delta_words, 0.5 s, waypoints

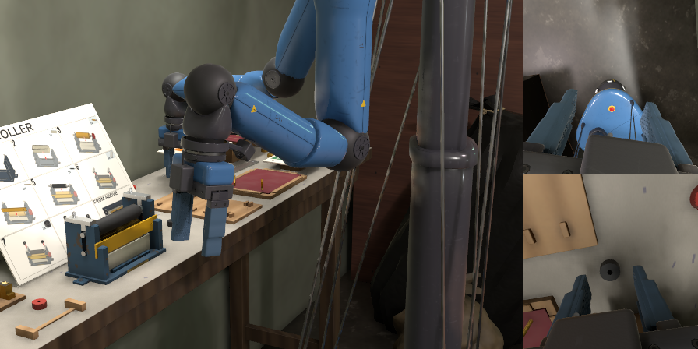R -213 580 2065, 0 100 0, -88 0 47, 48. L -100 428 1161, -11 99 -9, -61 0 79, 72. Camera 624, 0 27 96, 100 0 0

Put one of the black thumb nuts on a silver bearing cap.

R right 1 down 30 near 1 L right 0
